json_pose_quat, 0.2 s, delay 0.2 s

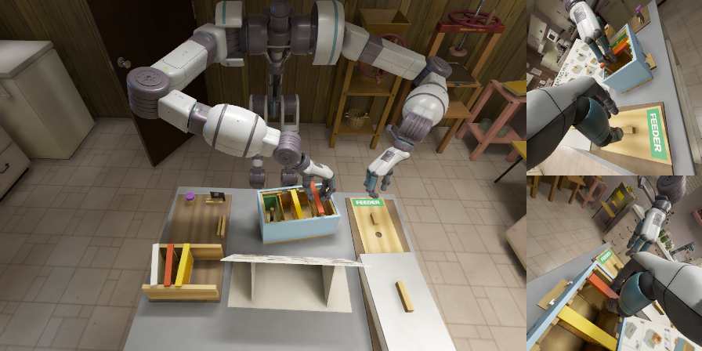R 601 127 158, 23 4 -97, -19 98 -1, 14, tips 22 41 154, 30 76 155, 6 75 154. L 567 364 151, 22 14 -97, -47 88 2, 31, tips 21 -32 153, 30 -84 155, 6 -84 154. Base. Camera 1238 -70 954, -68 0 -73, 1 100 0
{"right": {"position": [0.601, 0.127, 0.158], "rotation": [0.117, -0.097, 0.988, 0.008], "gripper": 0.014, "thumb": [0.022, 0.041, 0.154], "index": [0.030, 0.076, 0.155], "middle": [0.006, 0.075, 0.154]}, "left": {"position": [0.567, 0.364, 0.151], "rotation": [0.125, -0.241, 0.961, 0.041], "gripper": 0.031, "thumb": [0.021, -0.032, 0.153], "index": [0.030, -0.084, 0.155], "middle": [0.006, -0.084, 0.154]}, "base": [0.000, 0.000, 0.000]}

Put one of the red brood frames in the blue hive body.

{"right": {"position": [0.601, 0.127, 0.149], "rotation": [0.116, -0.097, 0.988, 0.007], "gripper": 0.000, "thumb": [0.022, 0.055, 0.150], "index": [0.030, 0.070, 0.154], "middle": [0.006, 0.066, 0.151]}, "left": {"thumb": [0.022, -0.032, 0.153], "index": [0.030, -0.083, 0.155]}}
